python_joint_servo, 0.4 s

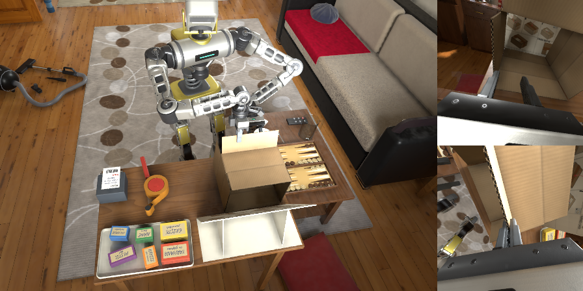R joints 82 15 -76 91 68 -103 -1, 479 -29 252, 22 -9 -97, 93 -28 23, 3. L joints 62 47 -125 120 -42 -69 117, 413 133 95, 90 -29 -32, -30 -95 0, 45. Torso joints 444. Base. Camera 1179 -544 1215, -56 33 -76, 47 88 4
right.servo_j([1.427, 0.254, -1.332, 1.586, 1.193, -1.793, -0.024])
right.gripper.move(0.003)
left.servo_j([1.084, 0.829, -2.180, 2.097, -0.726, -1.212, 2.049])
left.gripper.move(0.045)
torso.move(0.444)
base.move(0.000, 0.000, 0.000)

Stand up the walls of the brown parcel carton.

right.servo_j([1.411, 0.263, -1.326, 1.584, 1.202, -1.775, -0.027])
right.gripper.move(0.000)
left.servo_j([1.056, 0.890, -2.063, 1.904, -0.857, -1.014, 2.191])
left.gripper.move(0.050)
